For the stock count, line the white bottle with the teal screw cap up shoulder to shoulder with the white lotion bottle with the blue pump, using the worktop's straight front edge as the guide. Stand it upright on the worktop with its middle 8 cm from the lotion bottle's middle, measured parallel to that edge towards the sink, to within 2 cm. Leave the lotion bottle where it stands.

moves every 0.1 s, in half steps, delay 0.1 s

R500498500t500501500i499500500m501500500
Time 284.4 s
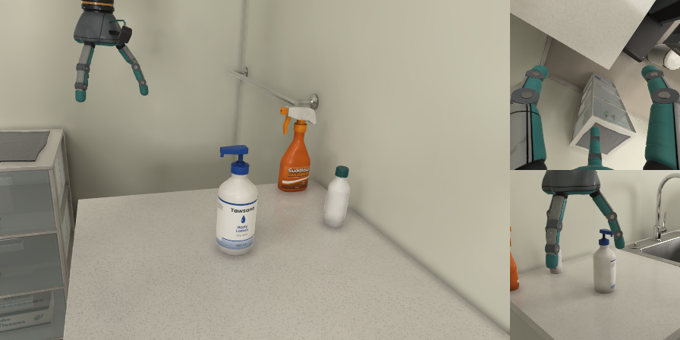C521 R422534447500600500407500464142t500418647i571541647m429541647e390468375

R510500499502504500500t500512500i490494500m510494500
R528502496504512498500
R553506491508520496500t500510499i491495499m509495499
R573508488512528495500t500507499i491495499m509495499
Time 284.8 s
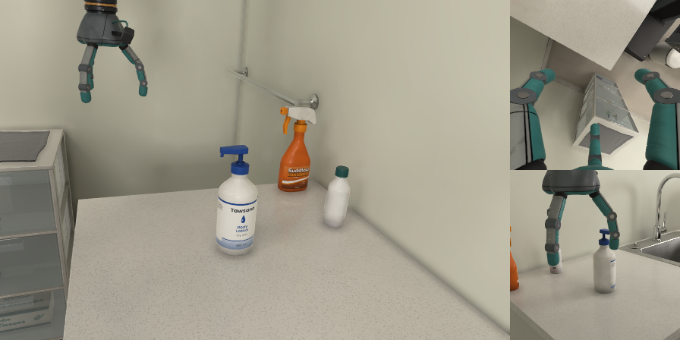C521 R428535446501600503404502471121t500431647i559534647m441534647e391468375

R587510487514534493500t500506500i490495500m510495500
R597510486514538493500t500505500i490494500m510494500
R601510486516540493500t500506500i489494500m511494500
R603512486516542493500t500507500i490494500m510494500
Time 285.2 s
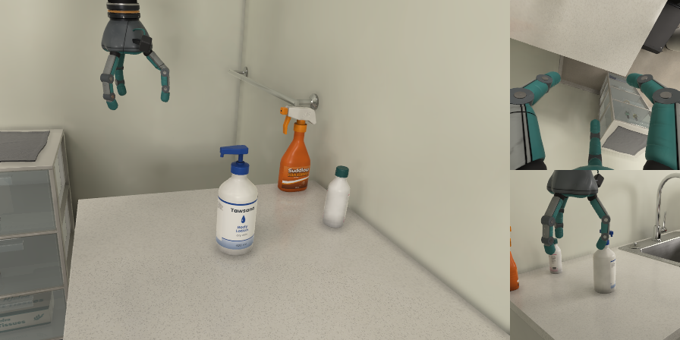C521 R442536444506599510401507491100t500438646i549528647m451528647e396468372

R603512486517542491500t500508500i491495500m509495500
R603512486517542491500t500508500i496497500m504497500
R603512486517540491500t500509500i497498500m503498500
R601512486517540491500t500509500
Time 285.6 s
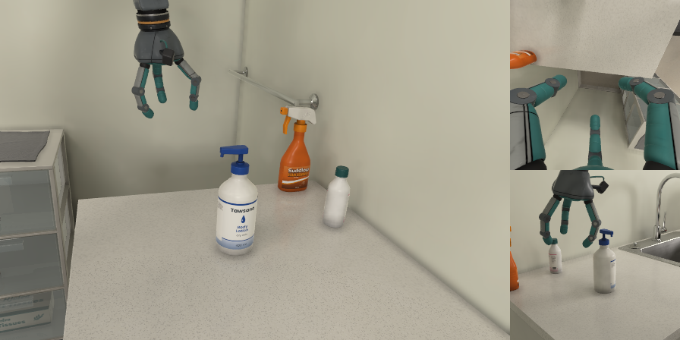C521 R461539442514598518402511517082t500448646i541524647m459524647e402470371

R601512486517542491500t500501500i493496499m507496499
R601512486517542491500t500508499i485491497m515491497
R603512486516542493500t500504500i496498500m504498500
R603512486516540493500t500502500i505503501m495503501
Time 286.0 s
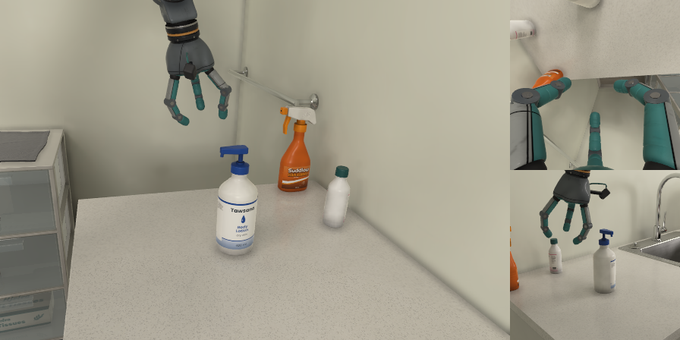C521 R479541440523595522410512542061t500456646i531518645m469518645e409472372

R601510486517540491500
R601510486517540491500
R601510486517542491500
R603510486517542491500
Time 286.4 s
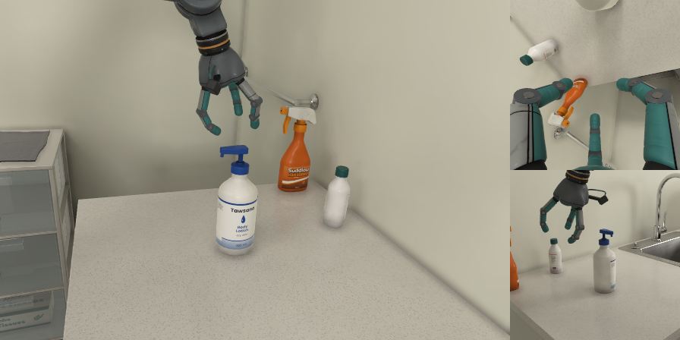C521 R497543438532591525423510563074t500454646i539523647m461523647e416477373

R601512486517542491500
R601512488517540491500
R601510488517540491500
R601510488517540491500
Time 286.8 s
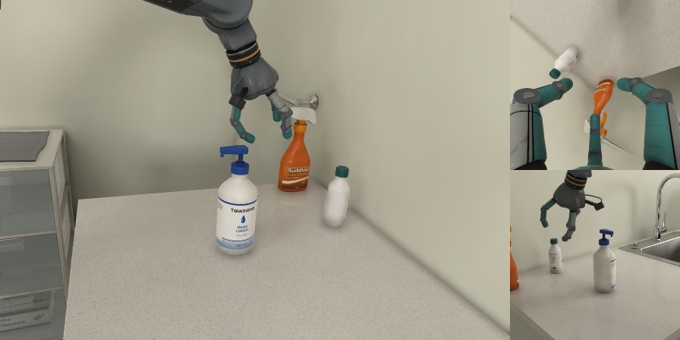C521 R516545435543587524442506581075t500454646i539523647m461523647e425483374

R601512488514540493500
R599512488514538493500
R593514487510528495500
R585514491506516494500
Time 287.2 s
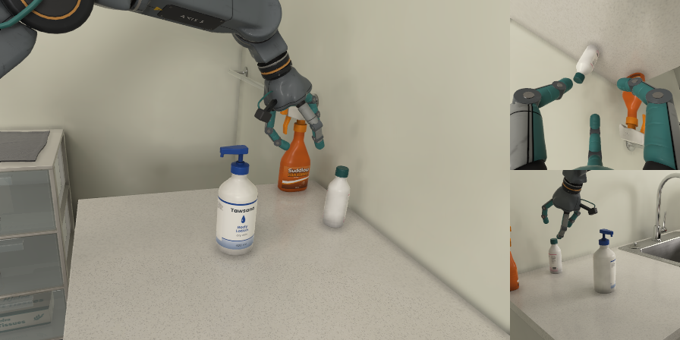C521 R533548433550584521461501592075t500454646i539523647m461523647e436494377

R571516492
R554520495
R534518496
hold
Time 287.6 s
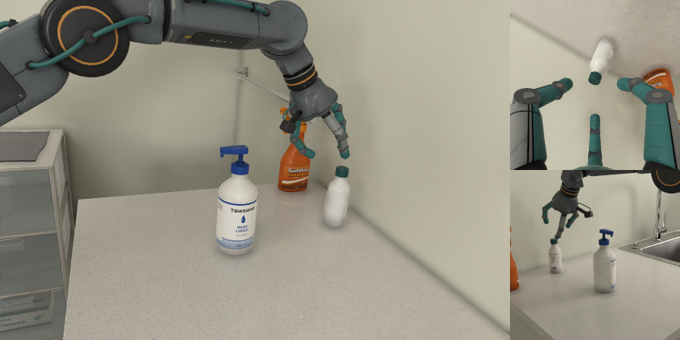C521 R544551432552583520464500593075t500454646i539523647m461523647e444505379

R506502498
hold
hold
hold
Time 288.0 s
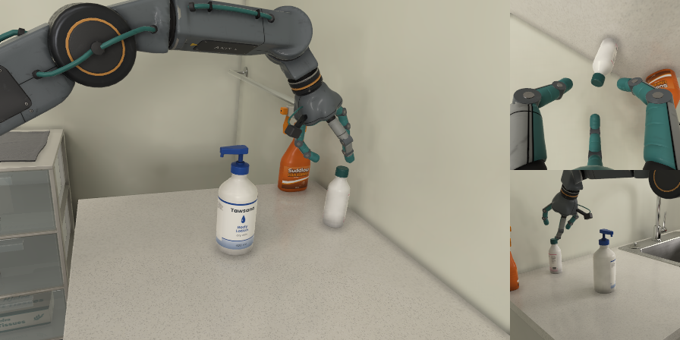C521 R545552432552583520464500593075t500454646i539523647m461523647e445506379

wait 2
R496494502
hold
R496494502
R496496500
hold
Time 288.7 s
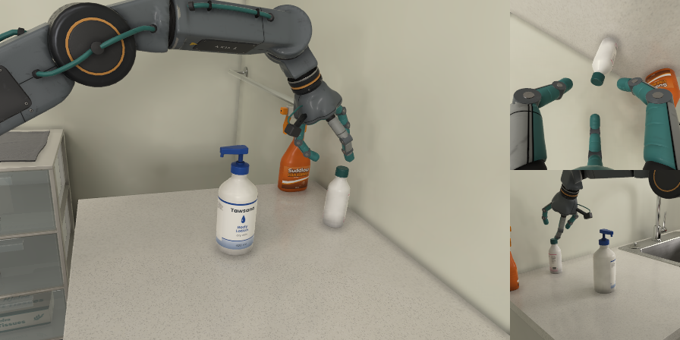C521 R545551432552583520464500593075t500454646i539523647m461523647e445506379

hold
hold
R510510507
R521526511
R527554516
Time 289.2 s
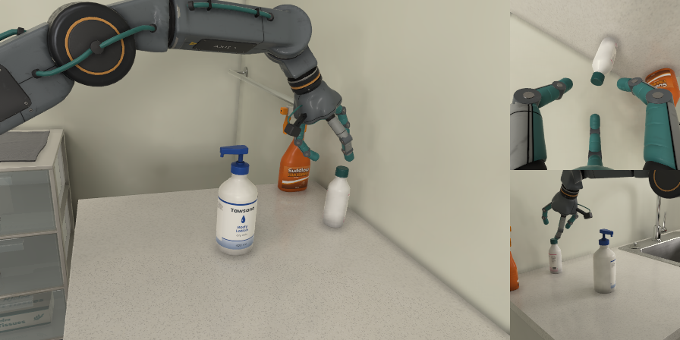C521 R546553433552583520464500593075t500454646i539523647m461523647e446510380

R523572513
R516584509
R508584506t500505500i496498500m504498500
R502578502
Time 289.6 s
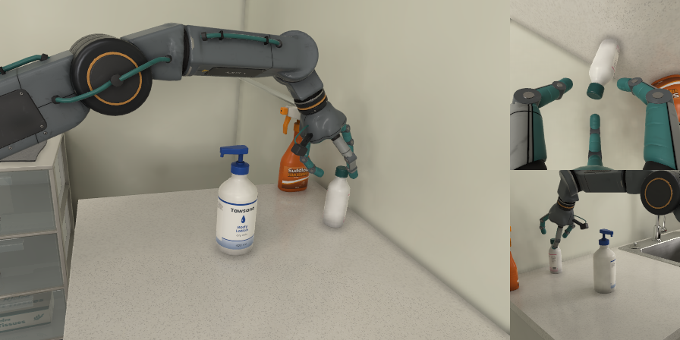C521 R550565434552583520464500593075t500454646i539523647m461523647e450517382

R498566502t500505500i496497500m504497500
R498550500t500505500i496497500m504497500
R498538500t500505500i496497500m504497500
R498522500t500505500i495498500m505498500
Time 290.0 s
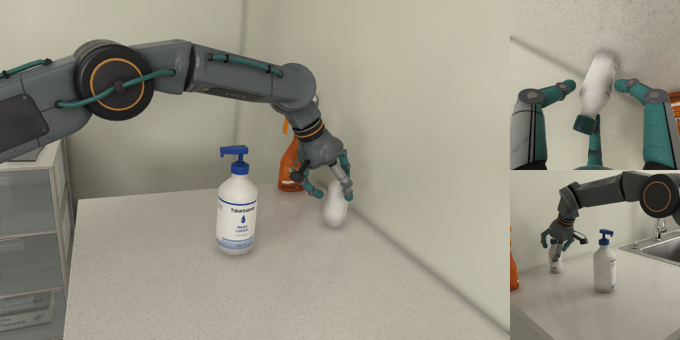C521 R550576435552583520464500593063t500461646i534520647m466520647e450518382

Rt500505500i495498500m505498500
Rt500505500i495498500m505498500
Rt500505500i496497500m504497500
Rt500505500i496497500m505497500
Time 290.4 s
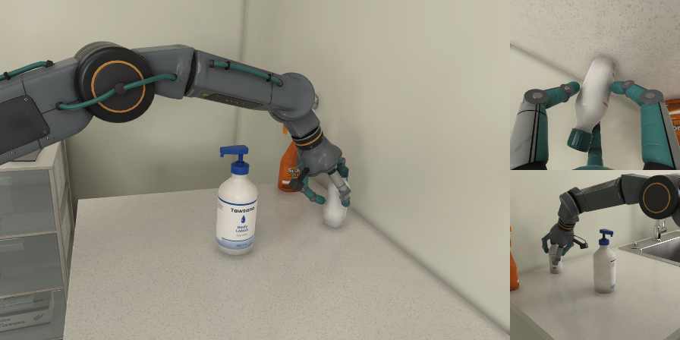C521 R550579435552583520464500593051t500467646i529517647m471517647e450518382

Rt500501500i499499500m502499500
Rt500508497i489493496m512493496
Rt500516494i479488490m522487490
Rt500522491i472484486m528484486
